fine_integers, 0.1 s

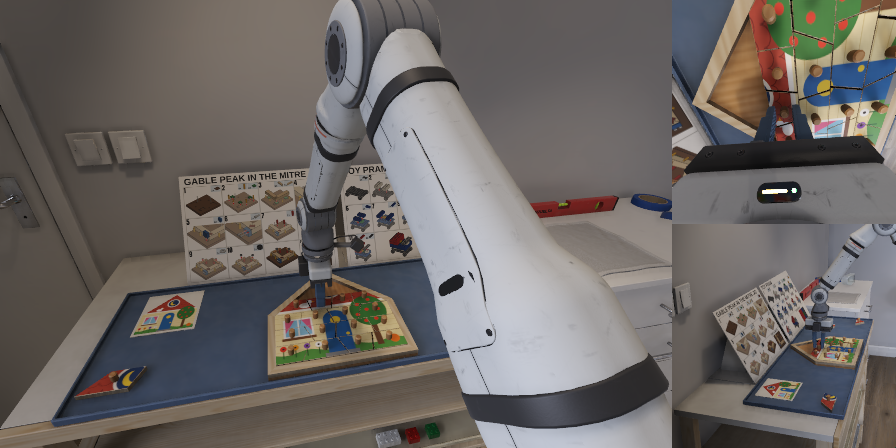R 603 104 45, 0 0 -100, -100 3 0, 23. Camera 22 165 548, 87 -15 -47, -17 -98 -1
60343,10440,4472,21886,-22524,71,2303

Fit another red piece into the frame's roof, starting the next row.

60419,9044,6297,21876,-22519,83,2896
